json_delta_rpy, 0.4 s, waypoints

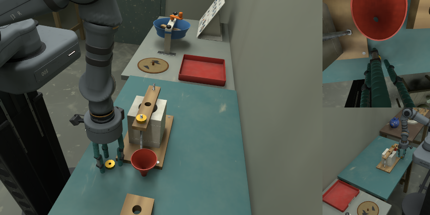R 354 -71 27, 0 -1 -100, 71 -71 0, 52. Base. Camera 612 -463 628, -19 75 -63, 96 28 5

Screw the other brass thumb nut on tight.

{"arm": {"position": {"x": -0.1, "y": -0.1, "z": -8.6}, "rotation": {"roll": 0.2, "pitch": -0.2, "yaw": 0.0}, "grip": 0.15}, "base": {"forward": 0.0, "left": 0.1, "turn_left": 0.0}}
